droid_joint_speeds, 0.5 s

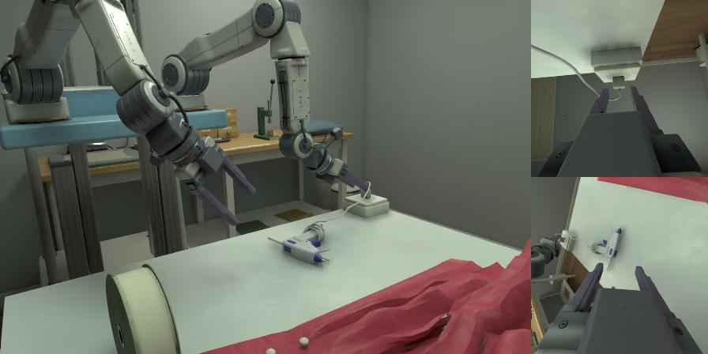R joints -16 55 92 -115 -43 121, 742 100 1026, 0 64 -77, 35 -72 -60, 60. L joints 23 64 114 -112 55 -2, 608 528 961, 0 83 -56, -100 0 0, 40. Torso joints 875. Camera 1362 -214 1242, -83 50 -23, 52 85 -4

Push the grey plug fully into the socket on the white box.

[0.00, 0.00, 0.00, 0.00, 0.00, 0.00, 0.25, -0.13, -0.41, 0.24, 0.24, -0.04, -0.20, 0.50, 0.000]
